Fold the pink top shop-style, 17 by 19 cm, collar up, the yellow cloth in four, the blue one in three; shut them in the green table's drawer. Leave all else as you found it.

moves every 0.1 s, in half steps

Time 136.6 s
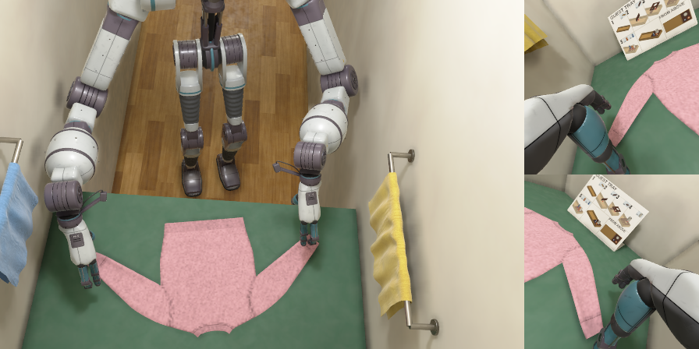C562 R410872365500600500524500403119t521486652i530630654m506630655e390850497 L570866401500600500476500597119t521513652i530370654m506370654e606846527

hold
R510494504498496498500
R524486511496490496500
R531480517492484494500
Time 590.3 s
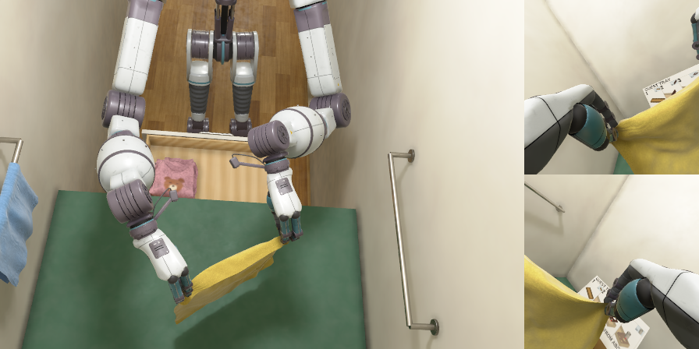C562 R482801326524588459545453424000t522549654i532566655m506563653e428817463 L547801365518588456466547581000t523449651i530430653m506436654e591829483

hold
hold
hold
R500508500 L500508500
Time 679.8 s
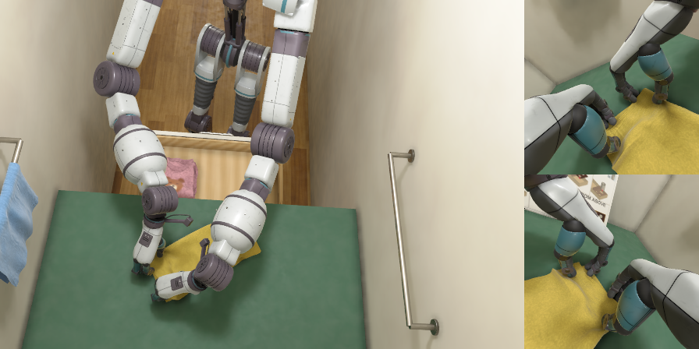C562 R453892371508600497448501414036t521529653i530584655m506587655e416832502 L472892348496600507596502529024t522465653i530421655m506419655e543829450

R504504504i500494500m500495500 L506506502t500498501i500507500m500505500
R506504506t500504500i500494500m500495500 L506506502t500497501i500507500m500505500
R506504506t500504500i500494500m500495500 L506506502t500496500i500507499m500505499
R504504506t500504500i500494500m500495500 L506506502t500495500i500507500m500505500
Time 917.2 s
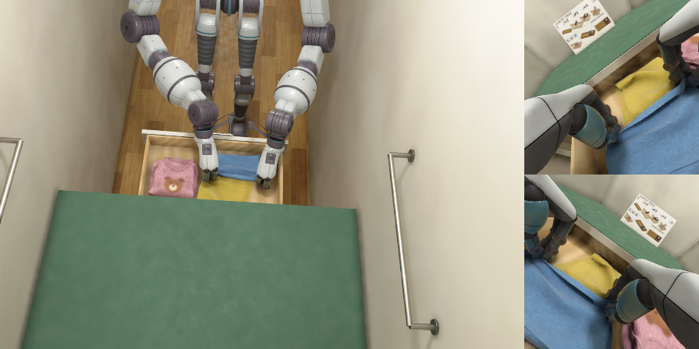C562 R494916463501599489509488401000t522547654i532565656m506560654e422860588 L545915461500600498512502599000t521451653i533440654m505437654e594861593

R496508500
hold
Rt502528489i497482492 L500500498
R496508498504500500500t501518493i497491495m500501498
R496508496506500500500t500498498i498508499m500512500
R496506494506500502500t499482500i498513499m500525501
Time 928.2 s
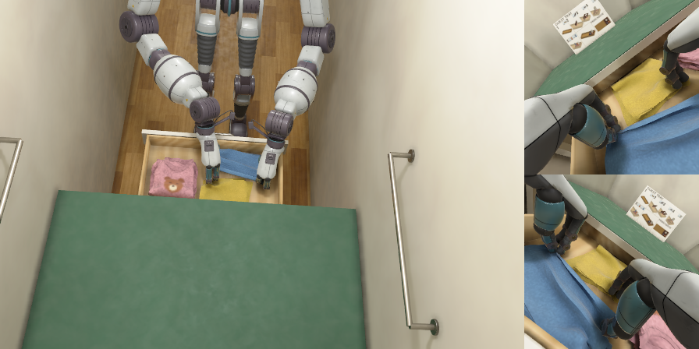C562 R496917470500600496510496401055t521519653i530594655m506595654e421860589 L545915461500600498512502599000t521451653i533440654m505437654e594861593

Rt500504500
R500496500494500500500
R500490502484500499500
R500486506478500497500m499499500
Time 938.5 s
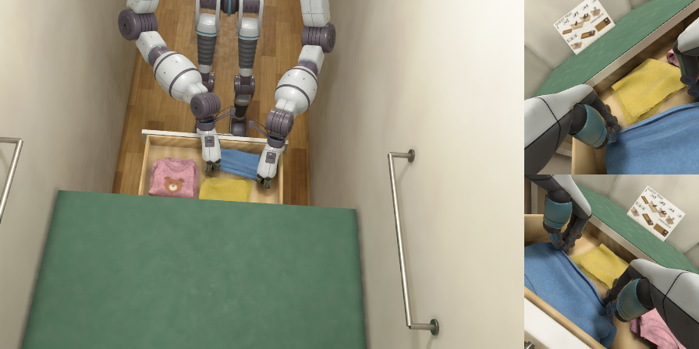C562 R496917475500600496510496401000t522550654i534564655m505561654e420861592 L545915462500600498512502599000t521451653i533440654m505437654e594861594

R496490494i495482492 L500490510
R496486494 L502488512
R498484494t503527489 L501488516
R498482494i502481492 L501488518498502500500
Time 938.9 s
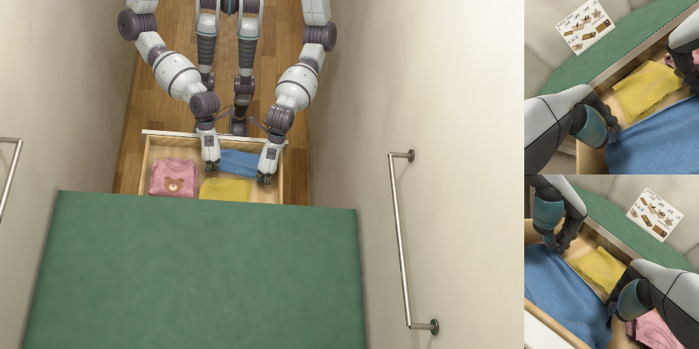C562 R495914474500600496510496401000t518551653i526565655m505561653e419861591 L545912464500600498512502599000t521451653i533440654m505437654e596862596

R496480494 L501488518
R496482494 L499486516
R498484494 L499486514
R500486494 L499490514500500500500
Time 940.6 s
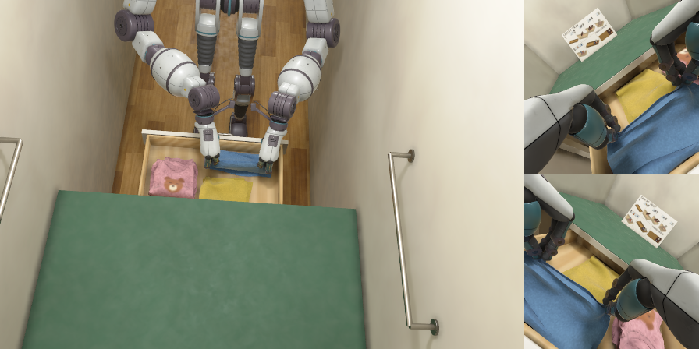C562 R495901471500600495510495401000t522551653i534563655m505562654e417858587 L545901470499600495513506599000t521451653i533440654m505437654e599861601

R500466500498500500500 L500466500498502500500
R500462498496500500500 L500460498496502500500
R500458498 L500458498e512492492
R498456498496500500500 L500456496496500500500e512492490
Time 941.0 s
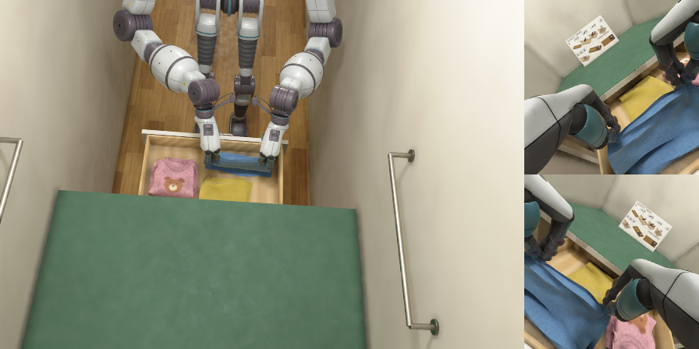C562 R495892470501600492510492401000t522551653i534563655m505562654e416858586 L545892469499600492514508599000t521451653i533440654m505437654e601860600

R498452496496500500500 L500450494496500500500
R500452496496500500500 L500452496496500502500
R500444492496500500500 L500444492494500502500
R498444488494500500500 L500446490
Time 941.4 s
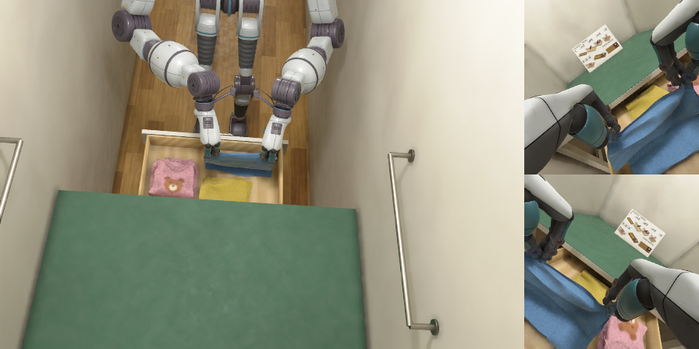C562 R495880469501599489510489401000t522551653i534563655m505562654e415856584 L545880468498599488514512598000t521451653i533440654m505437654e603859598

R499446482494500500500e493488478 L501446484496500500500
R499448478494500500500 L501446478494500502500
R499448476494500500500 L499448474494500502500
R499450474494500500500 L499450472494500502500
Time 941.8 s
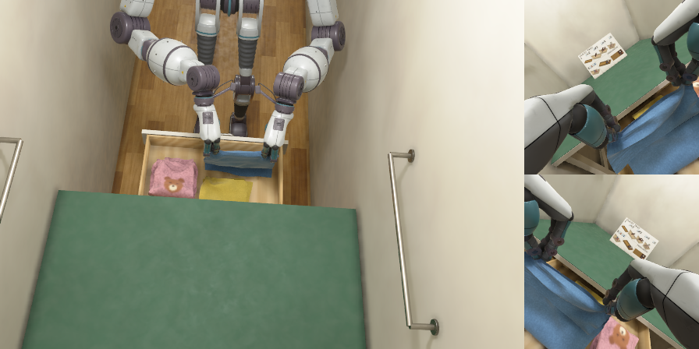C562 R494870465501599484510484402000t522551653i534563655m505562654e415854579 L545870464498599485514516598000t521451653i533440654m505437654e603857592

R499456474494500500500 L499456474494500500500
R499458474494500498500 L499460476494500500500
R499464476 L499464478494500502500
R499468478496500500500 L501468478
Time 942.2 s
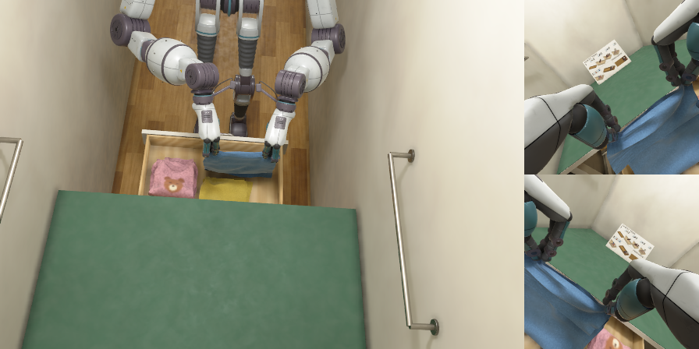C562 R494860458502598481510480402000t522551653i534563655m505562654e416852574 L545860457497598480514520597000t521451653i533440654m505437654e602856587

R501472480494500500500 L501472478496500500500
R501476480 L501476480496500500500
R499480482496500500500 L499478482496500500500
R499480482496500500500 L499480482496500500500
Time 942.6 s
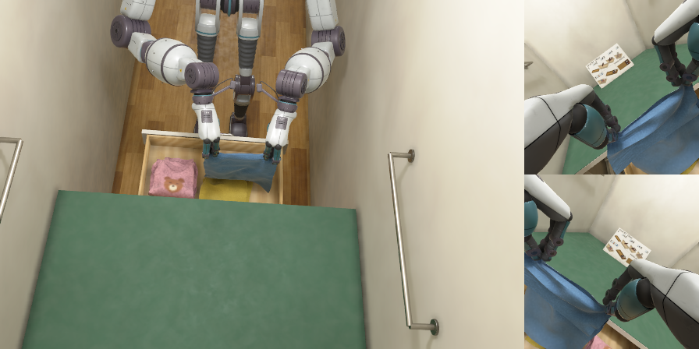C562 R494855454502597477510477403000t522551653i534563655m505562654e417850571 L545855453497597477514523596000t521451653i533440654m505437654e602854582

R501484484496500500500 L499486484496500502500
R501486486 L501486486
L502490492498500500500
hold
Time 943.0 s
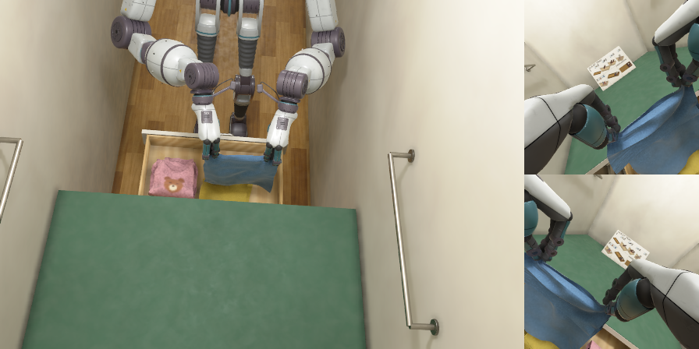C562 R494853451502597476510476403000t522551653i534563655m505562654e418849569 L545852450497597476514525596000t521451653i533440654m505437654e601853580

R498500500
hold
L500500500
hold
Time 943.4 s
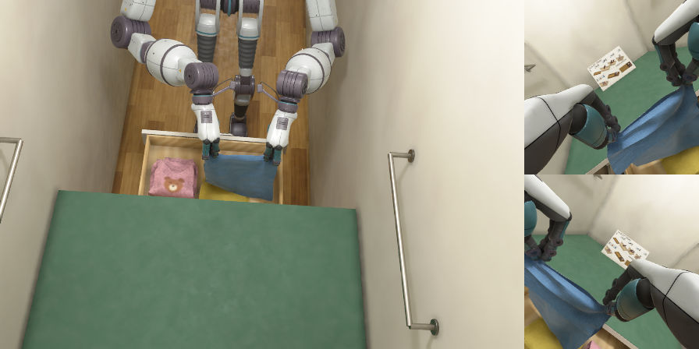C562 R494853451502597476510476403000t522551653i534563655m505562654e417849569 L545853450497597476514525596000t521451653i533440654m505437654e601853580

L500502500
hold
hold
hold
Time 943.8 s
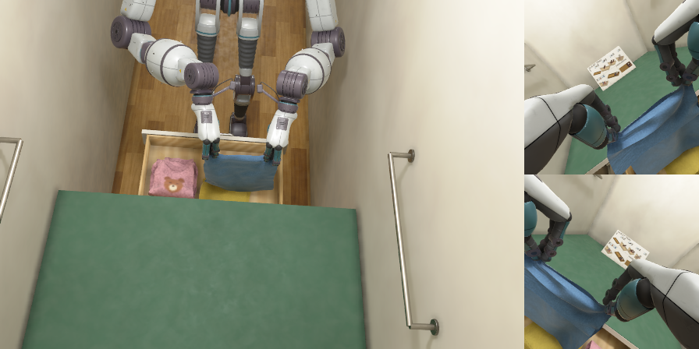C562 R494853451502597476510476403000t522551653i534563655m505562654e417849569 L545853450497597476514525596000t521451653i533440654m505437654e601853580

hold
hold
hold
hold
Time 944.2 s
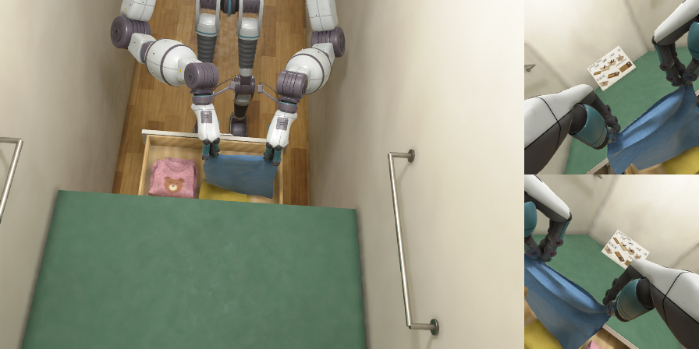C562 R494853451502597476510476403000t522551653i534563655m505562654e417849569 L545853450497597476514525596000t521451653i533440654m505437654e601853580

hold
hold
hold
hold
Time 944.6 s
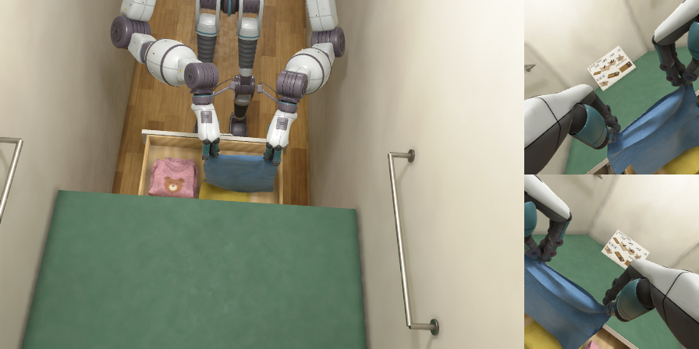C562 R494853451502597476510476403000t522551653i534563655m505562654e417849569 L545853450497597476514525596000t521451653i533440654m505437654e601853580

hold
R500500510e492498502 L500502508
R499500518 L499502518502500500500
R499500522502500500500 L499500524
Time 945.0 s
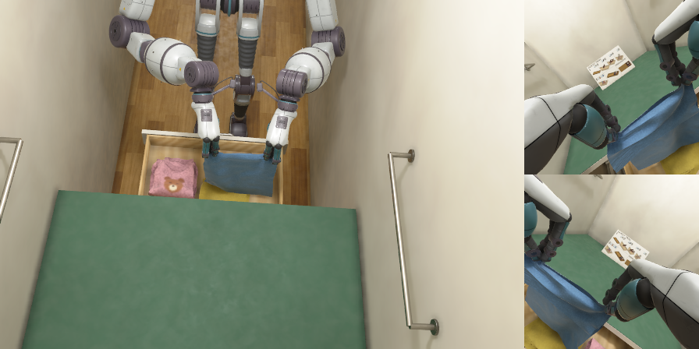C562 R494853453502597476510476403000t522551653i534563655m505562654e416849569 L545853452496597476514524596000t521451653i533440654m505437654e601854581

R499498524 L499498524502500500500
R499498524502500500500 L499504524
R499500524504500500500 L499504524502500498500
R499500524 L499504524504500498500
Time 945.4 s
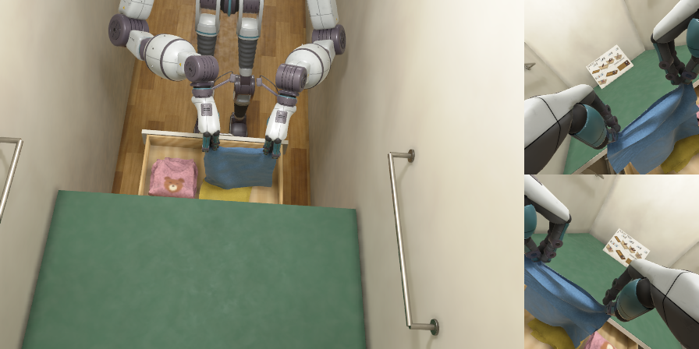C562 R494852459502598478510478403000t522551653i534563655m505562654e415850572 L544853458497597478514523596000t521451653i533440654m505437654e602855585

R499500524502500500500 L499504524
R499500526504500500500 L499506526504500500500
R499500528 L501508526
R501504530504502500500 L501512526502502500500
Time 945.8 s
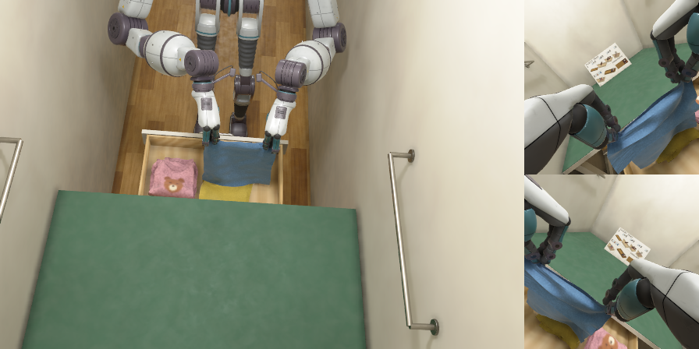C562 R494852465502598480510480403000t522551653i534563655m505562654e414851574 L544855464497598480514521597000t521451653i533440654m505437654e604856588

R503508532 L501516526504502500500
R503508532504502502500 L501520524504502500500
R501512532504504502500 L501522524504502498500
R501518532504504500500 L501522524504504498500
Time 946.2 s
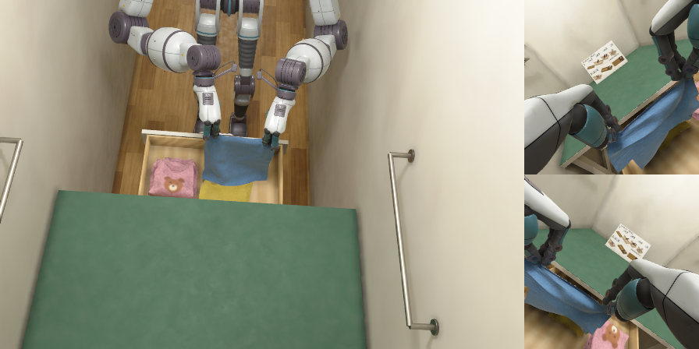C562 R494855473501598482508482402000t522551653i534563655m505562654e414853578 L544860470497598482516518597000t521451653i533440654m505437654e605857593

R501520534504504500500 L499520522504504500500
R501522534504504500500e495508522 L499518520504504500500
R503526532504504500500e495508522 L501520520504504498500
R501528526506502500500 L501524520506504498500
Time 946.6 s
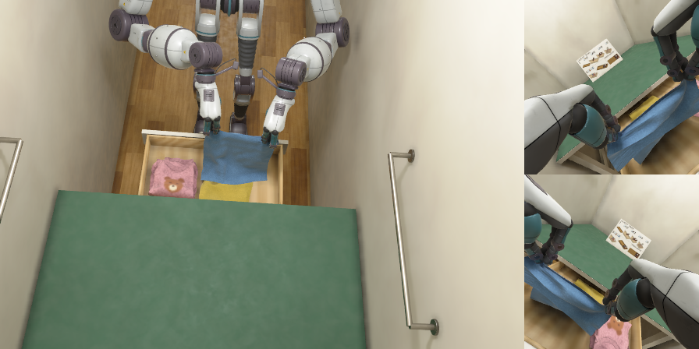C562 R494860480501599485505485401000t522551653i534563655m505562654e413855584 L544864474497599485519515597000t520451653i533440654m505437654e607857597

R501532524506502500500 L501528520
R501532520506500500500 L501530520504500500500
R501534518506500500500 L501532520506498500500
R499536516506500500500 L499530518506498498500
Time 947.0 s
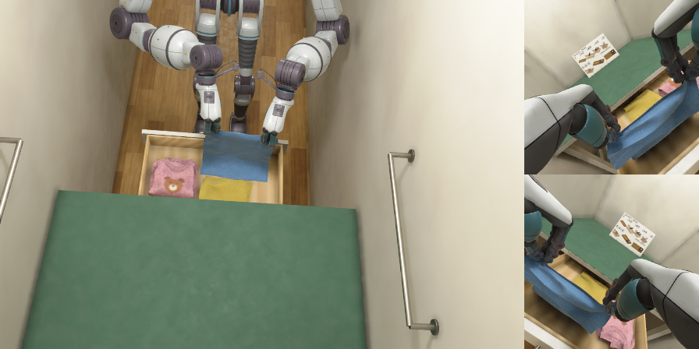C562 R494866484501599489505489401000t522551653i534563655m505562654e413857588 L545870478497599489519512597000t520451653i533440654m505437654e608858601

R499536514506498500500 L499532518506498498500
R500532512504498500500 L501530516506500498500
R500532512504498500500 L501530516506500498500
R500530510504498500500 L501526516504498498500
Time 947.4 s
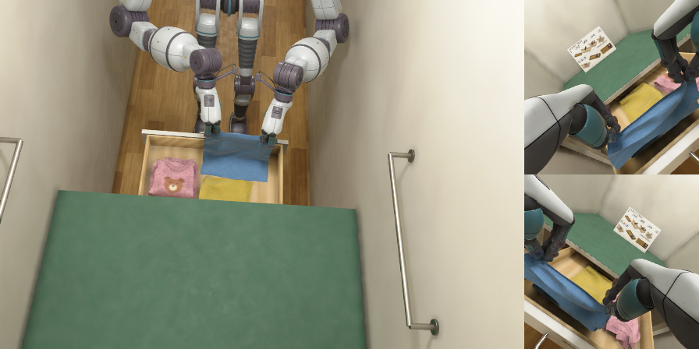C562 R494875487501600493506493400000t522551653i534563655m505562654e412858592 L545877483499600494519507598000t520451653i533440654m505437654e608859604

R500526508504498500500 L499524514504498500500
R500524508504498500500 L500522512504498500500
R500522506504498500500 L500522512504498498500
R500522506504498502500 L500520512504498498500
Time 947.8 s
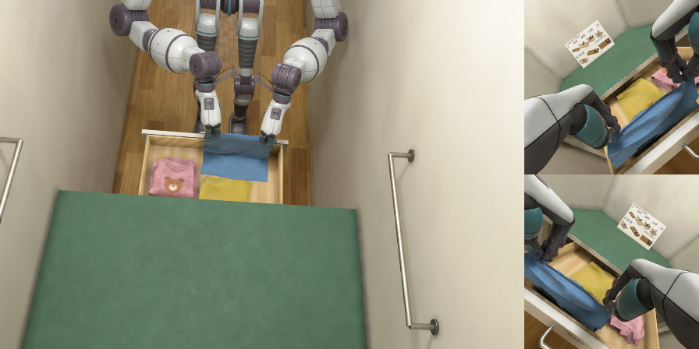C562 R494880489500600496508496400000t522551653i534563655m505562654e412859594 L545882486500600496517504598000t520451653i533440654m505437654e607859607

R500520504504498502500e494498500 L502518512504498500500
R500520504504498500500e492498500 L502518510504498500500
R500516504504498500500 L500516510
R500516504504498500500 L500516510502496498500
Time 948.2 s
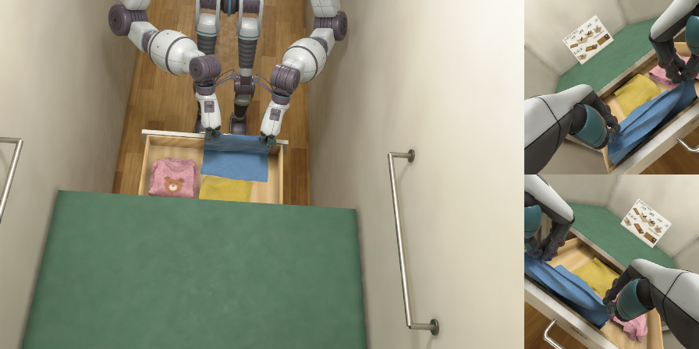C562 R494884490500600499509499400000t522551653i534563655m505562654e411859594 L545886488500600499516501599000t520451653i533440654m505437654e607860609

R500514502502498500500 L502514508
R500510500 L500510504502498500500
hold
hold
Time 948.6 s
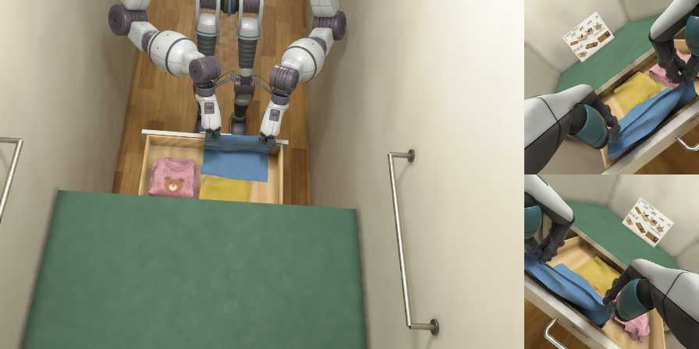C562 R494886490500600500510500401000t522551653i534563655m505562654e411859594 L545887489500600500514500599000t521451653i533440654m505437654e606861610

hold
hold
hold
L500498502
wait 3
R498506506 L500504504
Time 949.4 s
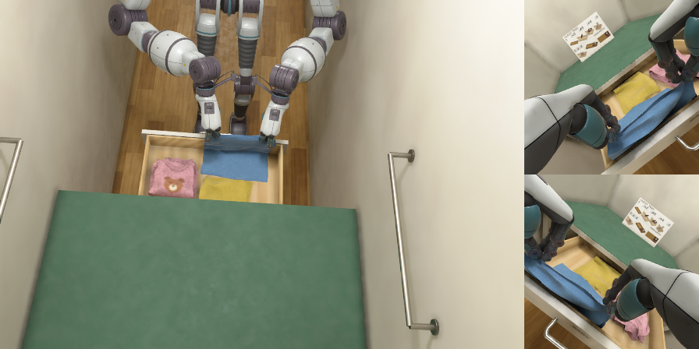C562 R494886490500600500510500401000t522551653i534563655m505562654e411859594 L545887489500600500514500599000t521451653i533440654m505437654e606861610

R498512510 L500508510
R498516510 L498512510
R498514506 L498512506
R498514500 L498512500
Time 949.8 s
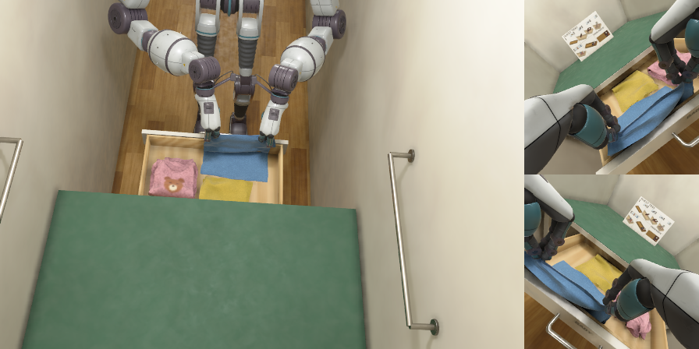C562 R494888492500600500510500401000t522551653i534563655m505562654e410859597 L544889491500600500514500599000t521451653i533440654m505437654e606861612

R500516496 L500514496
R500516490498500500500 L500516490498500500500
R499516486 L499518486
R499518482496500500500 L499518482496500502500
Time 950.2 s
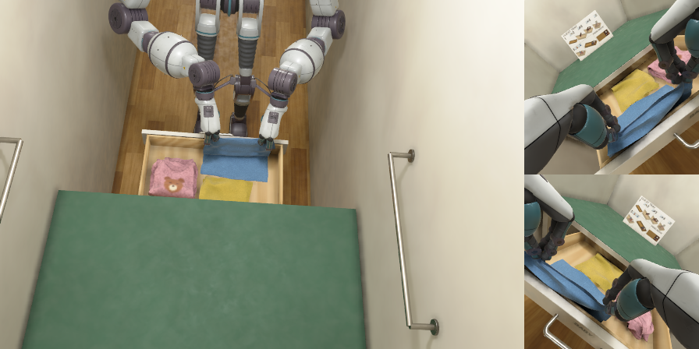C562 R494892490500600499510499401000t522551653i534563655m505562654e411859597 L544892489500600499514501599000t521451653i533440654m505437654e605861612

R499520478494500500500 L499520478494500502500
R499520476494500498500 L499520476494500500500
R499522474494500498500 L499520476494500500500
R497522476494500500500 L499522476494500502500
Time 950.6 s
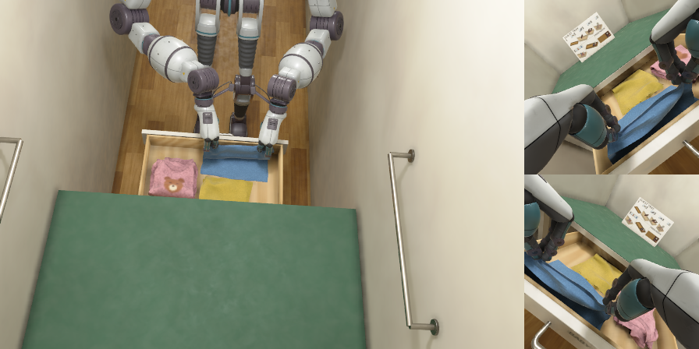C562 R494897485501600495510495401000t522551653i534563655m505562654e412860596 L544897484499600495514505599000t521451653i533440654m505437654e603862611

R497524478494500500500 L499524476494500502500
R499522476494500500500 L497522476494500500500
R499524476494500500500 L497524478494500500500
R499524476492500500500 L499524476494500502500
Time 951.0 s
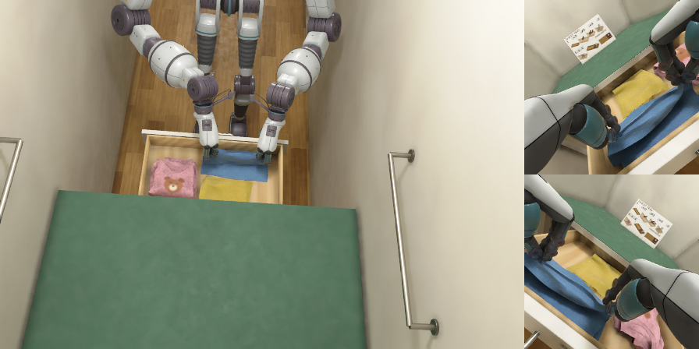C562 R493902479501600491510491401000t522551653i534563655m505562654e413860596 L543902478499600491514509599000t521451653i533440654m505437654e601863610

R499522476492500500500 L501524476494500502500
R499520476494500500500e502498494 L501522478494500500500
R499520478494500498500e502498492 L499520478494500500500
R499520478 L499518478494500502500
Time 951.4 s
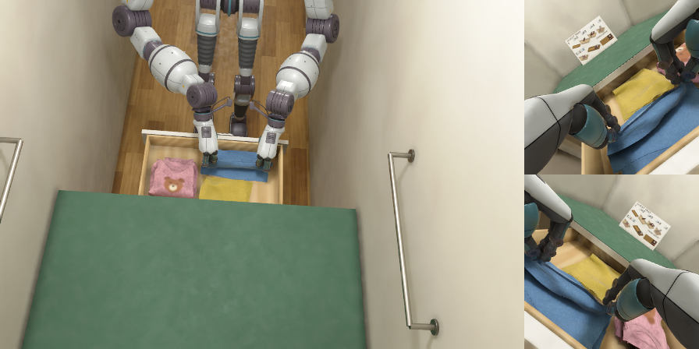C562 R493906474501599486510486401000t522551653i534563655m505562654e414860595 L544907473498599487514513598000t521451653i533440654m505437654e599863608

R499520480496500500500 L499518480494500502500
R501514480494500500500 L499514480
R499514484494500500500 L501514482496500500500
R499514484 L501514482494500500500
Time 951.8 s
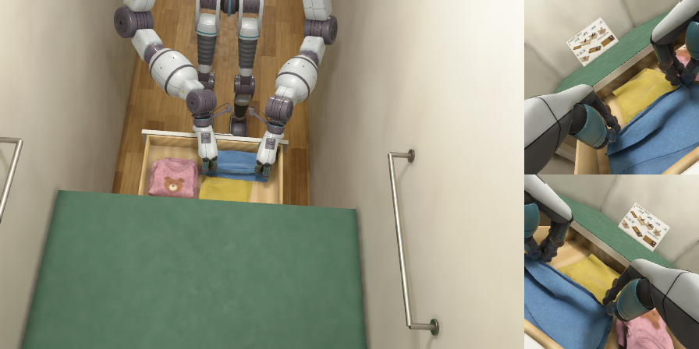C562 R493910470502599484510484402000t522551653i534563655m505562654e416860594 L543910469498599484514516598000t521451653i533440654m505437654e597863606

R499514484496500500500 L501512484
R501510486 L499510486496500502500
R500508488496500500500 L500510488496500502500
R500508488496500500500 L500510488496500500500
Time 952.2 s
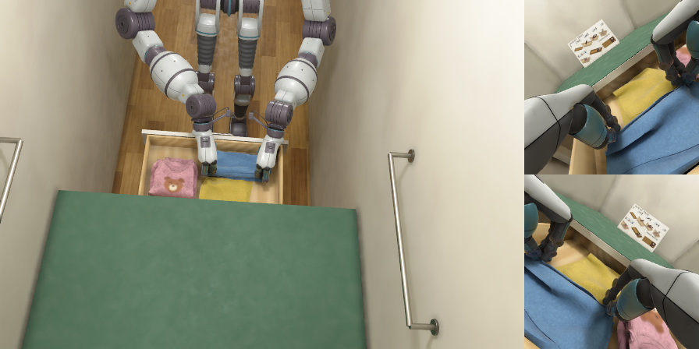C562 R493913466502598481510481402000t522551653i534563655m505562654e417860593 L543913465497598481514519597000t521451653i533440654m505437654e596864605

R500508488496500498500 L498508488496500500500
hold
R498502498
hold
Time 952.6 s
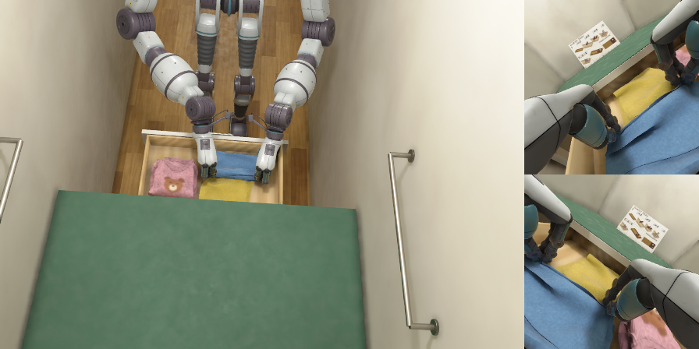C562 R493914464502598479510479403000t522551653i534563655m505562654e418861592 L543914463497598479514521597000t520451653i533440654m505437654e595864605

hold
hold
Lt503482493i496509496m501503498
Lt502496497i497497499m501495499
Lt501507500i497487501m501489501
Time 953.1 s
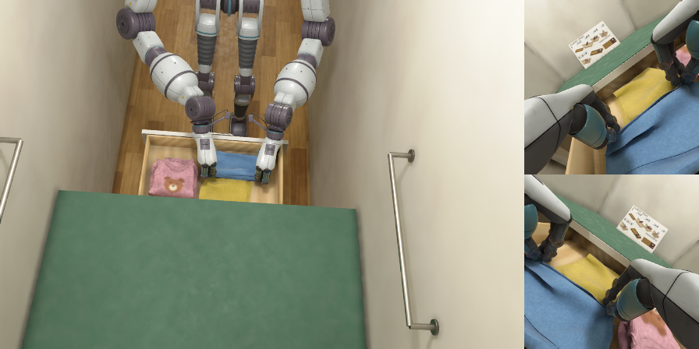C562 R493914464502598479510479403000t522551653i534563655m505562654e418861593 L543914463497598479514521597000t520451653i532437655m505435654e595864605

Lt502509501i499485501m500489501
Lt501510501i499488500m500491501
Lt500505501i499495500m500497500
Lt500501500i500500499
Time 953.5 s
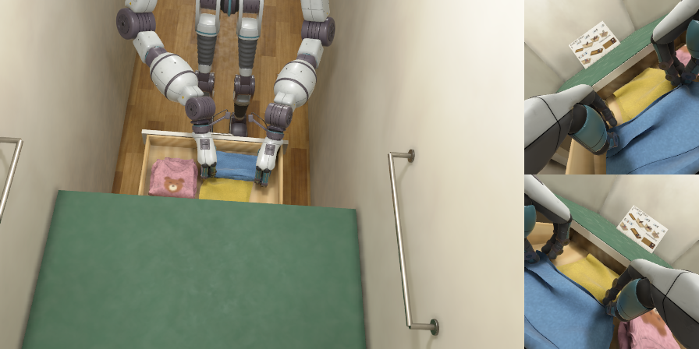C562 R493914464502598479510479403000t522551653i534563655m505562654e418861593 L543914463497598479514521597015t522459653i530424655m506424655e595864605

Lm500501500
Li500501500
hold
L502498500502500500500
L502494500504500500500
L500492498504500500500
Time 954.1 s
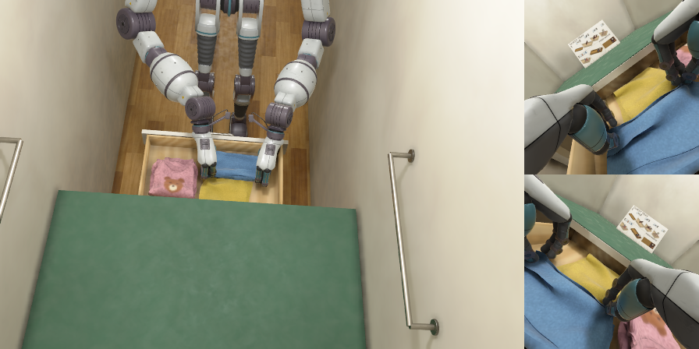C562 R493914464502598479510479403000t522551653i534563655m505562654e418861593 L544914464497598480514520597015t522460653i530424655m506424654e595864604

L500494500504500500500
hold
hold
hold
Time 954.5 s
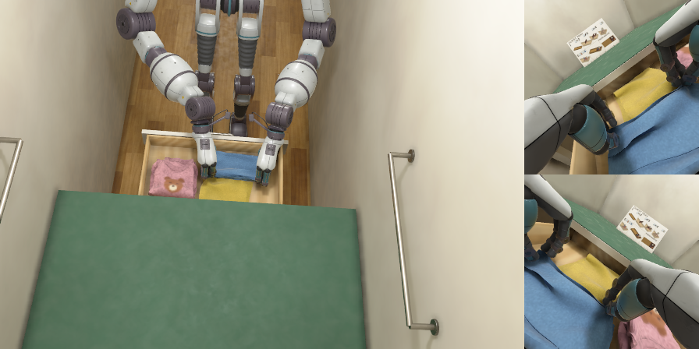C562 R493914464502598479510479403000t522551653i534563655m505562654e418861593 L543913464497598482514518597015t522460653i530424655m506424654e596863603

L500498502504498498500t500504500i500496500m500496500
L500496504506498498500t500506500i500494500m500494500
L500496506506498498500i500495500m500495500
L502498510508496498500
